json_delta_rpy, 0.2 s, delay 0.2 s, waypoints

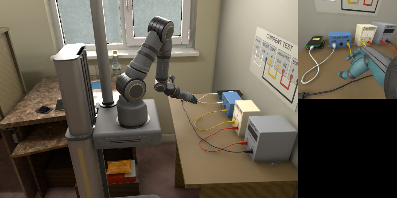R 375 225 65, 43 51 -75, 79 -62 3, 27, tips 12 12 104, 12 67 105, 6 36 62. Base. Camera 78 -905 693, 5 88 -47, 100 -7 -3

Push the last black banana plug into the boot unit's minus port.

{"arm": {"position": {"x": -12.4, "y": 55.1, "z": -5.8}, "rotation": {"roll": -0.2, "pitch": 0.5, "yaw": 13.1}, "thumb": {"thumb_x": 0.1, "thumb_y": -0.2, "thumb_z": 0.0}, "index": {"index_x": 0.0, "index_y": 0.6, "index_z": -0.1}, "middle": {"middle_x": 0.0, "middle_y": 0.0, "middle_z": 0.1}}, "base": {"forward": -0.5, "left": 0.0, "turn_left": 0.0}}
